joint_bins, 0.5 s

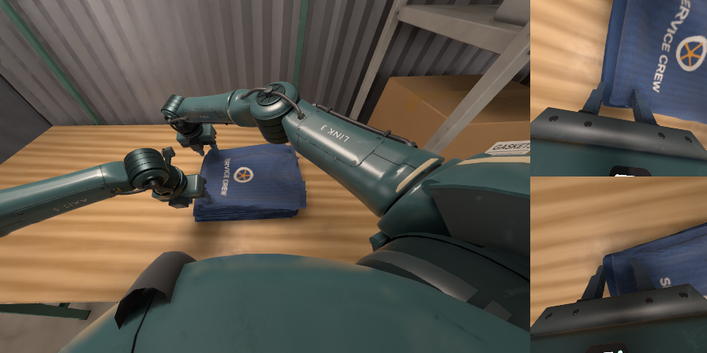R joints 88 -5 -114 35 -91 74 -113, 646 -68 886, 23 -24 -94, -40 -91 13, 45. L joints 80 27 -96 106 -114 67 -119, 452 12 886, 25 -24 -94, -39 -91 13, 45. Torso joints 396. Base. Head -26 49. Camera 100 -34 1322, 60 -29 -75, -43 -90 0

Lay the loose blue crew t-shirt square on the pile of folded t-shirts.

130 130 129 132 128 126 129 104 130 127 128 128 128 131 129 105 128 128 128 128 128 128
